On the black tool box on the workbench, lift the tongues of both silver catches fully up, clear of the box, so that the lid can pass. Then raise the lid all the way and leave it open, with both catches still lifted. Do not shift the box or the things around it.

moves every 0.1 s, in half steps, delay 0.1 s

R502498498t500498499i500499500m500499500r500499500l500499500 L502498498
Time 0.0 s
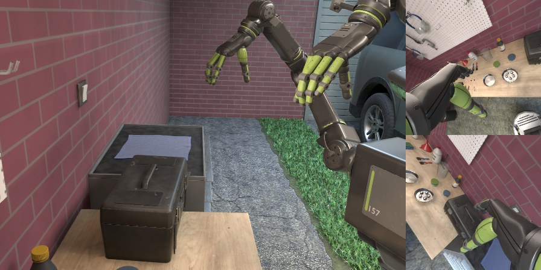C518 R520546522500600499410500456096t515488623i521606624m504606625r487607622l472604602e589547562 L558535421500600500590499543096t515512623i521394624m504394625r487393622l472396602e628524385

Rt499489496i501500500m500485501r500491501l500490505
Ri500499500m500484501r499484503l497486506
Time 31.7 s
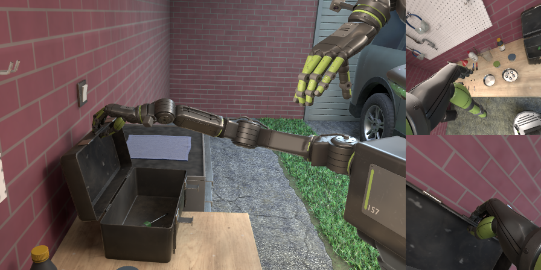C518 R419592526433574504426433505009t515535624i521560625m504559626r488560622l472561609e540595543 L558535421501600500590499543096t515512623i521394624m504394625r487393622l472396602e629523384

hold
hold
Rt500493500i501507500m500506500r501503499l501507500
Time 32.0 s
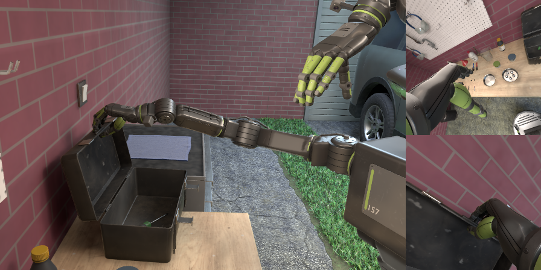C518 R419591526433574504426433505008t515535624i521558626m504558626r487559621l472561609e540595543 L558535421501600500590499543096t515512623i521394624m504394625r487393622l472396602e629523384

R504496498t500481500i501518499m501516499r500518499l500514500
R504494498t500480500i501522499m501524499r500520499l500519500
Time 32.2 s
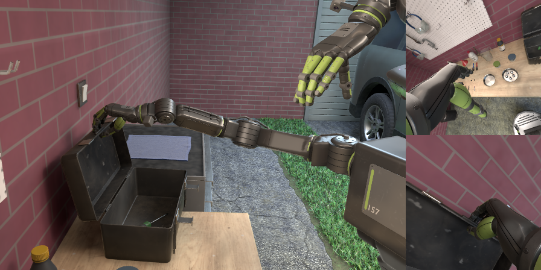C518 R419591526433574504426433505014t515532624i521561626m504561626r488561621l472564609e540595543 L558535421501600500590499543096t515512623i521394624m504394625r487393622l472396602e629523384

Ri500515500m500512500r501517499l500513500
Rm500508500r500508500l500508500
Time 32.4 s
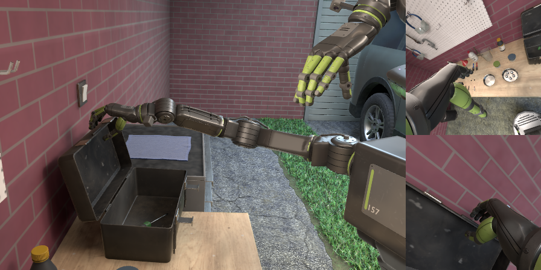C518 R419591526433574504426433505044t515518625i522577625m505577625r488576621l472577610e540595543 L558535421501600500590499543096t515512623i521394624m504394625r487393622l472396602e629523384

Rm500501500r500502501
Ri500499500
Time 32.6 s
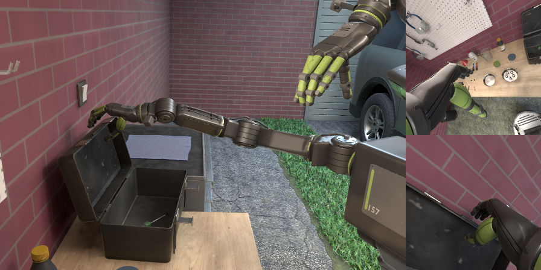C518 R419591526433574505426433505049t515515624i521580625m504578625r488580620l472580610e540595543 L558535421501600500590499543096t515512623i521394624m504394625r487393622l472396602e629523384

hold
R504496498
R510490497
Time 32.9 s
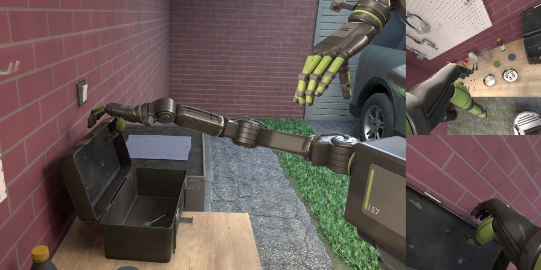C518 R419591526433574505426433505050t515514624i521579625m504579625r488580621l472581610e540595543 L558535421501600500590499543096t515512623i521394624m504394625r487393622l472396602e629523384

R520482498
R534474498
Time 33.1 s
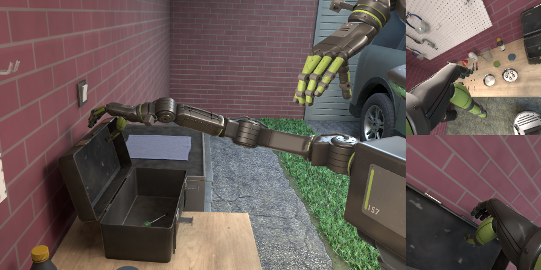C518 R419591526433574505426433505050t515514624i521579625m504579625r488580621l472581610e540595544 L558535421501600500590499543096t515512623i521394624m504394625r487393622l472396602e629523384

R547472496
R563470493
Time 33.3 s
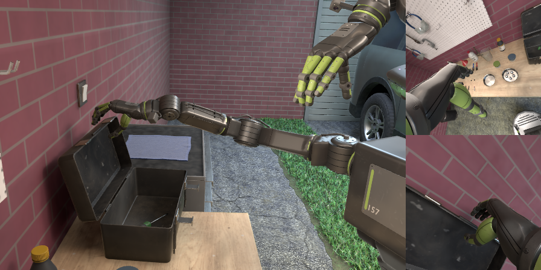C518 R424588526433574505426433505050t515514624i521579625m504579625r488580621l472581610e542595546 L558535421501600500590499543096t515512623i521394624m504394625r487393622l472396602e629523384

R577470493
R590472493
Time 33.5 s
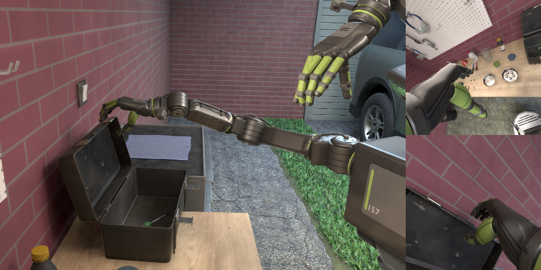C518 R431585525433574505426433505050t515514624i521579625m504579625r488580621l472581610e545595551 L558535421501600500590499543096t515512623i521394624m504394625r487393622l472396602e629523384

R592478491
R586484492
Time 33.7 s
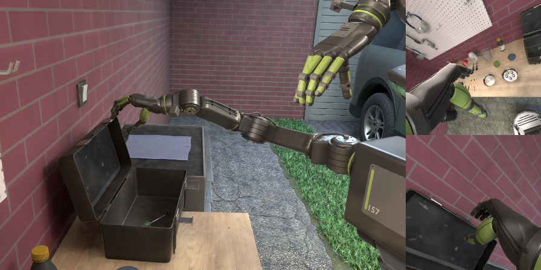C518 R438583525433574505426433505050t515514624i521579625m504579625r488580621l472581610e550595556 L558535421501600500590499543096t515512623i521394624m504394625r487393622l472396602e629523384

R573490493
R551494494
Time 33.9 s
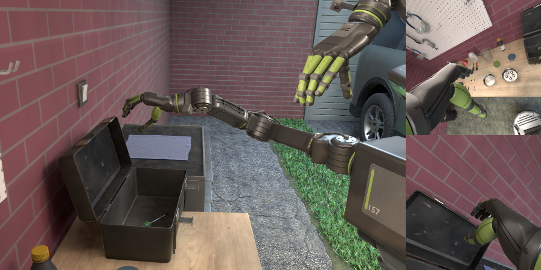C518 R449581524433574505426433505050t515514624i521579625m504579625r488580621l472581610e555595561 L558535421501600500590499543096t515512623i521394624m504394625r487393622l472396602e629523384

R533496494
R517496496
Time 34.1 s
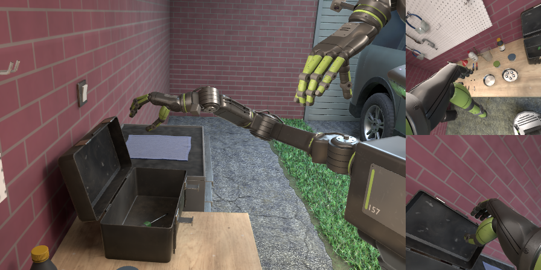C518 R453581524433574505426433505050t515514624i521579625m504579625r488580621l472581610e558595564 L558535421501600500590499543096t515512623i521394624m504394625r487393622l472396602e629523384

hold
hold
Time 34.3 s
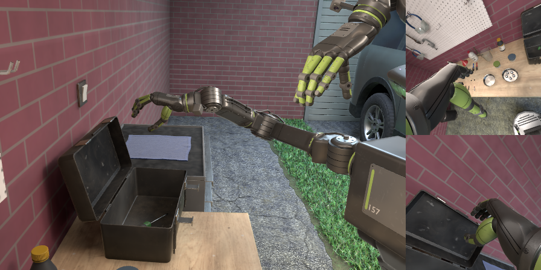C518 R454581524433574505426433505050t515514624i521579625m504579625r488580621l472581610e559595565 L558535421501600500590499543096t515512623i521394624m504394625r487393622l472396602e628523384

hold
hold
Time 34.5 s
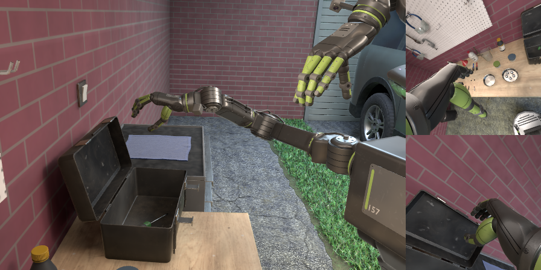C518 R454581524433574504426433505050t515514624i521579625m504579625r488580621l472581610e559594565 L558535421501600500590499543096t515512623i521394624m504394625r487393622l472396602e628523384

hold
hold
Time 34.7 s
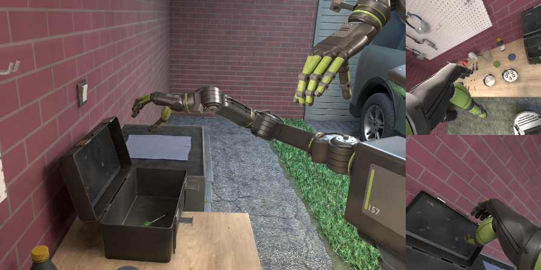C518 R454581524433574504426433505050t515514624i521579625m504579625r488580621l472581610e559594565 L558535421501600500590499543096t515512623i521394624m504394625r487393622l472396602e628523384

hold
hold
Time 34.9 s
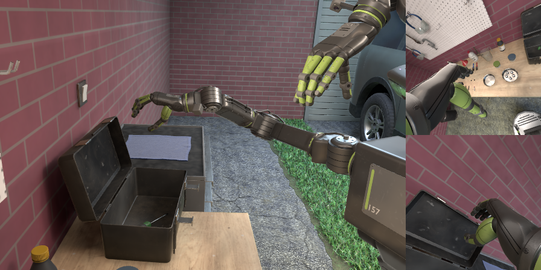C518 R454581524433574504426433505050t515514624i521579625m504579625r488580621l472581610e559594565 L558535421501600500590499543096t515512623i521394624m504394625r487393622l472396602e629523384

hold
hold
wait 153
done
